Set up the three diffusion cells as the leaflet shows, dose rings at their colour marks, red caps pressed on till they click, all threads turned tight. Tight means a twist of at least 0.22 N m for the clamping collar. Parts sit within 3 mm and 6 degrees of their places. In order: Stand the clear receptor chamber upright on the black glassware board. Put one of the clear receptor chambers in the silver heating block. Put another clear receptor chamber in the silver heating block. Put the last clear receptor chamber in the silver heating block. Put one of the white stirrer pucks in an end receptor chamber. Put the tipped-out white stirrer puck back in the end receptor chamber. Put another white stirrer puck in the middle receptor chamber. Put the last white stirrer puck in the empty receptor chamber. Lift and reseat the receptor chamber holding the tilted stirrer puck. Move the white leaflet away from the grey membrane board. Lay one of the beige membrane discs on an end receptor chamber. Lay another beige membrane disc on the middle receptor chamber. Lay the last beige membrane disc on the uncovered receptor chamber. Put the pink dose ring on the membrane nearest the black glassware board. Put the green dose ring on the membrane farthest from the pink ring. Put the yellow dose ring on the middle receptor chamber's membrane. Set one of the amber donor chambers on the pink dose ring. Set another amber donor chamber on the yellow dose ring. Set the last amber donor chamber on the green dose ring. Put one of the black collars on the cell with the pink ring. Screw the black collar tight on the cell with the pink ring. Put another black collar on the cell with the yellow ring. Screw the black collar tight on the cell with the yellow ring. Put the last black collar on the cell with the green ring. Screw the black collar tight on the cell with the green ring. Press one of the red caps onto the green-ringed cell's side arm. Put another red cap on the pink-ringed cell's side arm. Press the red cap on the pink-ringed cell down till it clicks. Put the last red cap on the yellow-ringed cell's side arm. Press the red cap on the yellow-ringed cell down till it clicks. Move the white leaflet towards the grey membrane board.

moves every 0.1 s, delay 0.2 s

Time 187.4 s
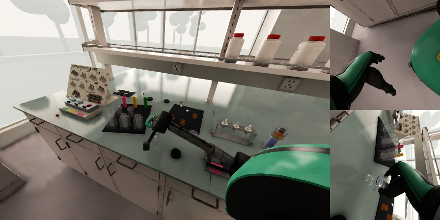C533 R499601362534584543421500561021t515521624i514570625m507544564r490541557l479541552e577587300 L424728205493598481546486412096t515512623i521394624m504394625r487393622l472396602e461602165 E468528

R501499502486500510500i504479494r500502499
R501500503486500510500
R502500503487500510500
R502500502487500510500
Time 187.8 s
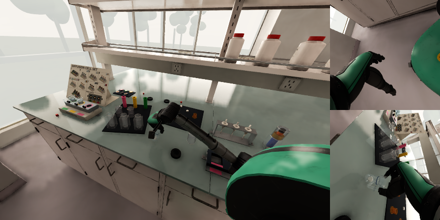C533 R499601362519595524421500561022t515521624i515570625m507545563r490543556l478542551e578587299 L424728205493598481546486412096t515512623i521394624m504394625r487393622l472396602e461602165 E468528

R502500502487500510500
R502501503487500510500
R502501503487500510500
R502501503487500510500
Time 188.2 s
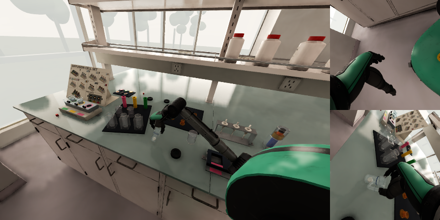C533 R500602362505600506421500561022t515521624i516570625m507545563r490543556l478542551e577588299 L424728205493598481546486412096t515512623i521394624m504394625r487393622l472396602e461602165 E468528

R502501503487500510500
R502502503487500510500
R502502503486500510500
R502502502486500510500
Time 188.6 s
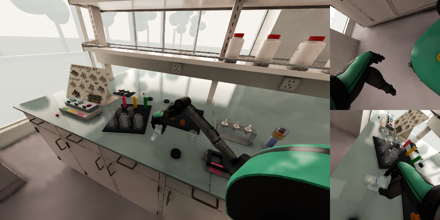C533 R500602363490599487421500561022t514521624i516570625m507545563r490543556l478542551e576589298 L424728205493598481546486412096t515512623i521394624m504394625r487393622l472396602e461602165 E468528

R502502502487501510500
R502503502487501510500
R502503502487500510500
R502503503487500509500t503522494i502479494
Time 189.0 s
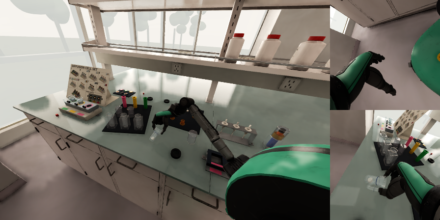C533 R500603363476592469421500561022t514521624i516570625m507545563r490543556l478542551e573590299 L424728205493598481546486412096t515512623i521394624m504394625r487393622l472396602e461602165 E468528

R502504502487500509500
R501504502487500510500
R502504502487500510500
R502504502487500510500
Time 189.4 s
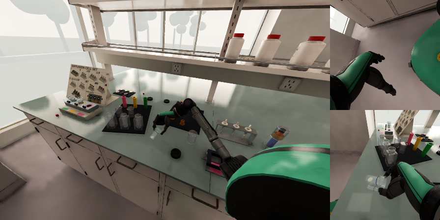C533 R500604363463580452421500561022t515521624i515570625m507545563r490543556l478542551e570591299 L424728205493598481546486412096t515512623i521394624m504394625r487393622l472396602e461602165 E468528

R501505502487500510500
R501506501487500510500
R501507502487500510500
R501507502487500510500
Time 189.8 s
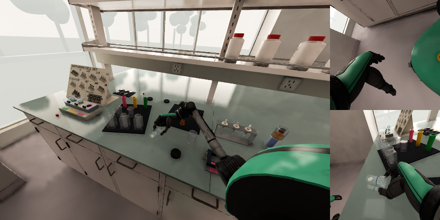C533 R500606363453563439421500561021t515521624i515571625m507545563r490543556l478542551e566591300 L424728205493598481546486412096t515512623i521394624m504394625r487393622l472396602e461602165 E468528

R501507501488500508500
R501506500490500506500
R501506500494500504500
R500506500
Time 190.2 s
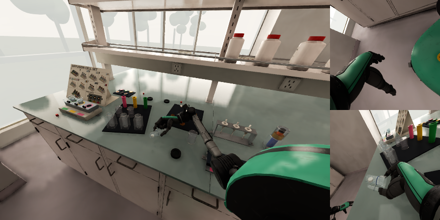C533 R500608363446545429421500561021t515521624i515571625m507545563r490543556l478542551e562591302 L424728205493598481546486412096t515512623i521394624m504394625r487393622l472396602e461602165 E468528

R500505500
hold
hold
hold
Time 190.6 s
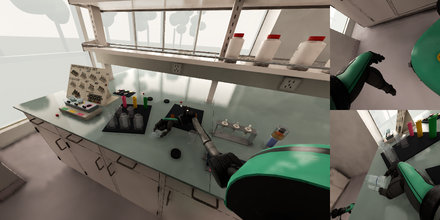C533 R501610363444541428421500561021t515521624i515571625m507545563r490543556l478542551e561591302 L424728205493598481546486412096t515512623i521394624m504394625r487393622l472396602e461602165 E468528

hold
hold
hold
hold
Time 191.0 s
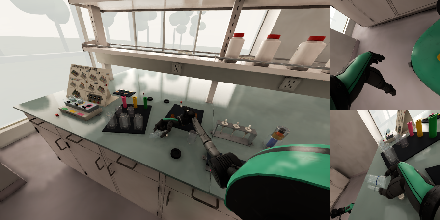C533 R501610363444541428421500561021t515521624i515571625m507545563r490543556l478542551e561591302 L424728205493598481546486412096t515512623i521394624m504394625r487393622l472396602e461602165 E468528

R500494500503500498500
R499488499507500495500
R498485498511500492500
R498486498514500490500
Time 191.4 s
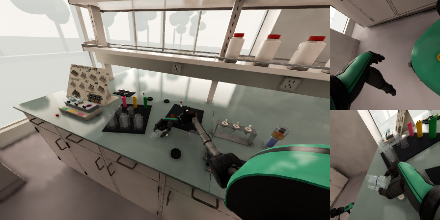C533 R500608363446546430421500561021t515521624i515571625m507545563r490543556l478542551e563591302 L424728205493598481546486412096t515512623i521394624m504394625r487393622l472396602e461602165 E468528

R498486498515500489500
R498486497516500488500
R498487497516500488500
R497488497516500488500
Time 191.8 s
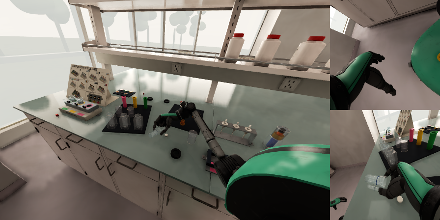C533 R500604363453565440421500561021t515521624i515571625m507545563r490543556l478542551e566591301 L424728205493598481546486412096t515512623i521394624m504394625r487393622l472396602e461602165 E468528

R497489497515500488500
R497488497515500489500
R497489497515500489500
R497490496516500488500
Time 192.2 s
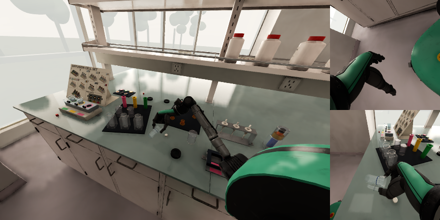C533 R499600363467584457421500561021t515521624i515571625m507545563r490543556l478542551e571590300 L424728205493598481546486412096t515512623i521394624m504394625r487393622l472396602e461602165 E468528

R497490496516500488500
R497490496516500488500
R496490497515500489500
R496491497515500489500
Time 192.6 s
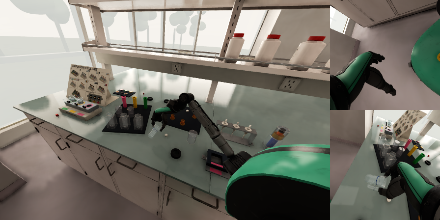C533 R499596362485597480421500561021t515521624i515571625m507545563r490543556l478542551e575587301 L424728205493598481546486412096t515512623i521394624m504394625r487393622l472396602e461602165 E468528

R497491496516499488500
R497491496516500488500
R497492496515500488500
R497492496515500488500
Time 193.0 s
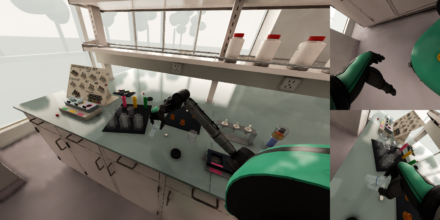C533 R498593361500600499421500561021t515521624i515571625m507545563r490543556l478542551e576585303 L424728205493598481546486412096t515512623i521394624m504394625r487393622l472396602e461602165 E468528

R497493496516500488500
R496493497516500488500
R497493497516500488500
R497493497515500488500
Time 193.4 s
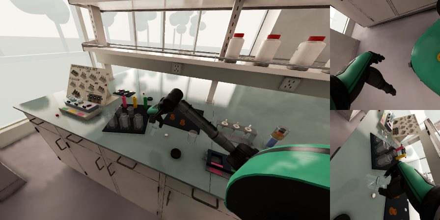C533 R497590361517596522421500561021t515521624i515571625m507545563r490543556l478542551e577582305 L424728205493598481546486412096t515512623i521394624m504394625r487393622l472396602e461602165 E468528

R497494496515500488500
R496495496516500488500
R497496496516500488500
R497496497516499488500
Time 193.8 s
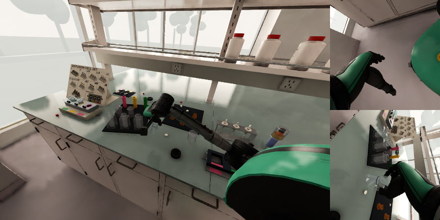C533 R497587360533585542421500562021t515521624i515571625m507545563r490543556l478542551e575580308 L424728205493598481546486412096t515512623i521394624m504394625r487393622l472396602e461602165 E468528

R497497497515499488500
R497497498515500489500
R498498498513500491500
R499500498509500493500
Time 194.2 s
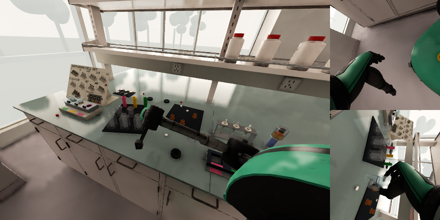C533 R496585360546567559421500561021t516521624i515571625m507545563r490543556l478542551e572579310 L424728205493598481546486412096t515512623i521394624m504394625r487393622l472396602e461602165 E468528

R500503499505500496500
R500504500502500498500
hold
hold
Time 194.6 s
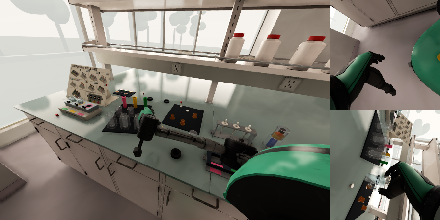C533 R496585360551555566421500561021t516521624i515571625m507545563r490543556l478542551e571579310 L424728205493598481546486412096t515512623i521394624m504394625r487393622l472396602e461602165 E468528

hold
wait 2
R493490501500501500500
R483481503499503501500
R469477507499504501500
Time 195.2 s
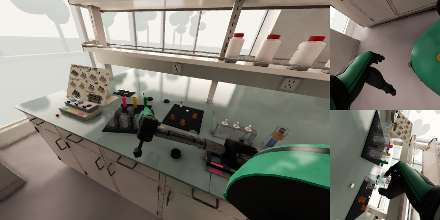C533 R496585360551555566421500561021t516521624i515571625m507545563r490543556l478542551e571580310 L424728205493598481546486412096t515512623i521394624m504394625r487393622l472396602e461602165 E468528

R459478510499504501500
R453480512499503501500
R453482513499504501500
R462486511499504501500
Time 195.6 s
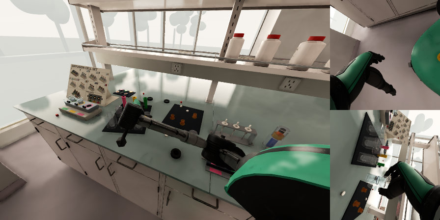C533 R483576363554557562425500566021t516521624i515571625m507545563r490543556l478542551e555579314 L424728205493598481546486412096t515512623i521394624m504394625r487393622l472396602e461602165 E468528

R473489508500503502500
R486493505
R495497502500500501500
hold
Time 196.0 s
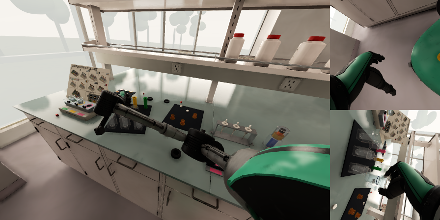C533 R468571367557558558428500570021t516521624i515571625m507545563r490543556l478542551e536574316 L424728205493598481546486412096t515512623i521394624m504394625r487393622l472396602e461602165 E468528

hold
hold
hold
B502502499
B509508495
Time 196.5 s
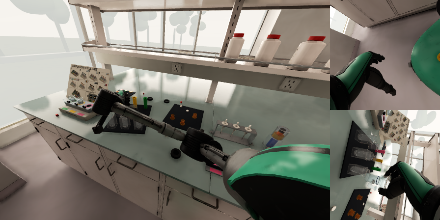C533 R468571368556559558428500569021t516521624i515571625m507545563r490543556l478542551e535574316 L424728205493598481546486412096t515512623i521394624m504394625r487393622l472396602e461602165 E468528

Rt501521495 B519516489
B529523483
B536528480
B540531478
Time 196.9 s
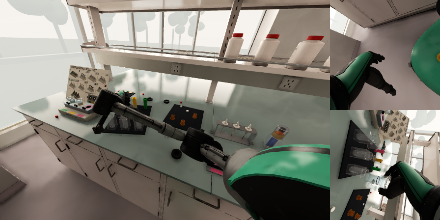C533 R468570368556559558428499569021t516521624i515571625m507545563r490543556l478542551e533574316 L423728205492598481546487412096t515512623i521394624m504394625r487393622l472396602e459602166 E468528

B540532477
B538531478
B533527481
B525520485
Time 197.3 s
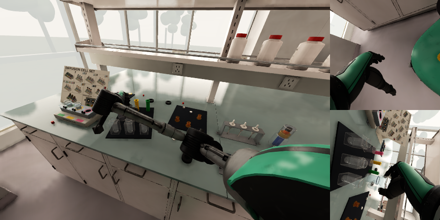C533 R468571367556559558428500569022t516521624i515570625m507545563r490543556l478542551e534574316 L424728204493598481546486412096t515512623i521394624m504394625r487393622l472396602e459602166 E468528

B515512491
B508507496
B509509496
B517518493
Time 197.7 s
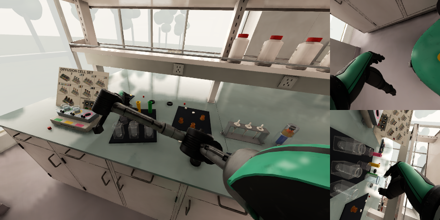C533 R468571367556559558428500569022t516521624i515570625m507545563r490543556l478542551e536574315 L425728204493598480546486412096t515512623i521394624m504394625r487393622l472396602e462602165 E468528

B526528490
B534535488
B538539487
B538539486
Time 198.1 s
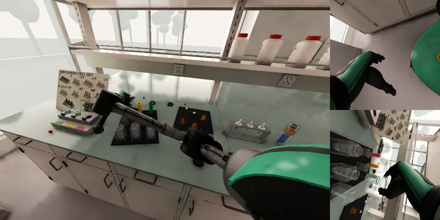C533 R468570368556559558428499569022t516521624i515570625m507545563r490543556l478542551e533574316 L423728205492598481546486412096t515512623i521394624m504394625r487393622l472396602e459602166 E468528

B534535487
B528529489
B519521493
B510511497
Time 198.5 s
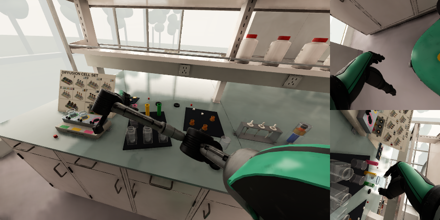C533 R468571367556559558428500569022t516521624i515570625m507545563r490543556l478542551e536574315 L425728205493598481546486412096t515512623i521394624m504394625r487393622l472396602e462602165 E468528

B507508499
B513516498
B523528497
B531538497
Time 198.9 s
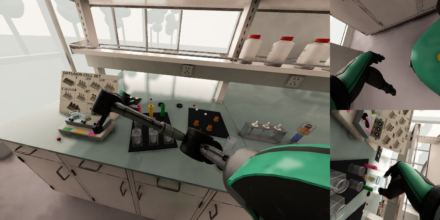C533 R468571367556559558428500569022t516521624i515570625m507545563r490543556l478542551e535574316 L424728205493598481546486412096t515512623i521394624m504394625r487393622l472396602e461602165 E468528

B535544497
B536545496
B533541496
B528534497
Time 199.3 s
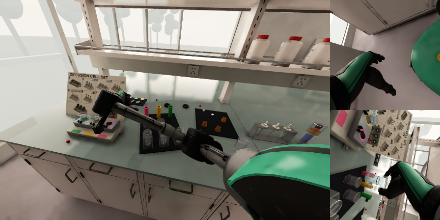C533 R468571367556559558428500569022t516521624i515570625m507545563r490543556l478542551e536574315 L424728204493598481546486412096t515512623i521394624m504394625r487393622l472396602e462602165 E468528

B519524498
B510512499
Rt500521495
hold
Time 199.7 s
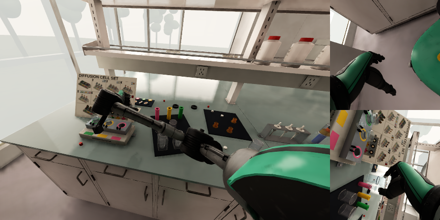C533 R468571367557559558428500569022t516521624i515570625m507545563r490543556l478542551e536574315 L425729204493598480546486412096t515512623i521394624m504394625r487393622l472396602e462602165 E468528

hold
R499500500
hold
hold
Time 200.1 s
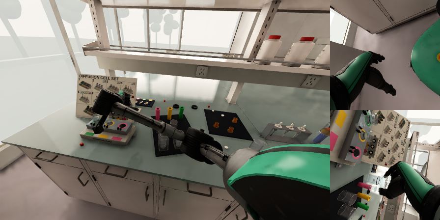C533 R468571368556559558428500569022t514521624i515570625m507545563r490543556l478542551e534574316 L424728205493598481546486412096t515512623i521394624m504394625r487393622l472396602e460602165 E468528

hold
hold
hold
hold
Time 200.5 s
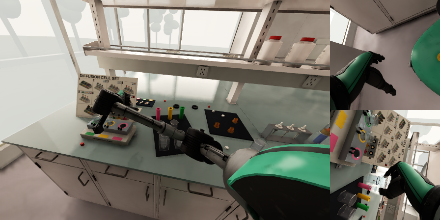C533 R468571368556559558428500569022t514521624i515570625m507545563r490543556l478542551e535574316 L424728205493598481546486412096t515512623i521394624m504394625r487393622l472396602e461602165 E468528

R490508502500503500500
R480516504499506501500
R467520506498509502500
R459519507498510502500
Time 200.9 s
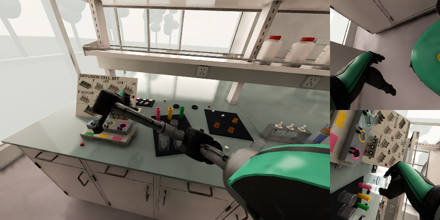C533 R465573368558559556430500571022t514521624i515570625m507545563r490543556l478542551e530574314 L424728205493598481546486412096t515512623i521394624m504394625r487393622l472396602e461602165 E468528

R462516506499509502500
R471512504500507502500
R484507502500505501500
R492504501
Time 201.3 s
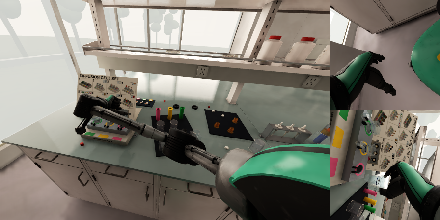C533 R452581370563562547440501580022t514521624i515570625m507545563r490543556l478542551e514569309 L424728205493598481546486412096t515512623i521394624m504394625r487393622l472396602e461602165 E468528

R498502500500501501500
hold
R500500500
Rt503521495
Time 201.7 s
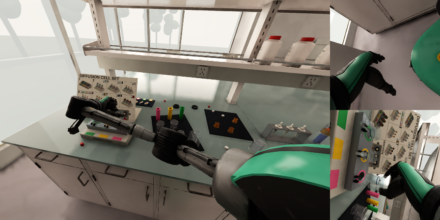C533 R448583371565562544443500582022t514521624i515570625m507545563r490543556l478542551e511567308 L424728205493598481546486412096t515512623i521394624m504394625r487393622l472396602e461602165 E468528

hold
hold
R501500500
R501503500501499500500
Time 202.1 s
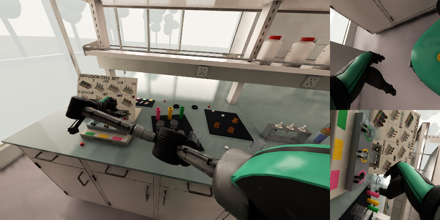C533 R448583371564562544443500582022t516521624i515570625m507545563r490543556l478542551e511567308 L424728205493598481546486412096t515512623i521394624m504394625r487393622l472396602e461602165 E468528

R502505500
R502505500500499501500
R502505500
R502506500
